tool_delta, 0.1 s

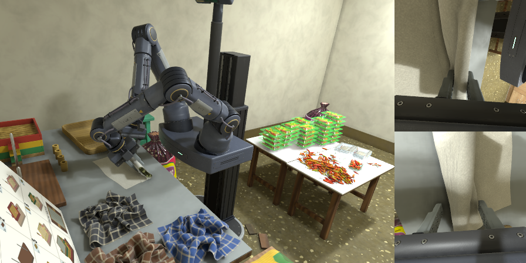R -267 577 1084, -22 96 -15, -80 -27 -54, 64. L -196 575 972, 50 80 34, 66 -61 44, 20. Base. Camera 1390, 3 39 92, 100 -7 0

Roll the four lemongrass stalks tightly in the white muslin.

R501500499484499500500 L499500500484500500495 B500500500
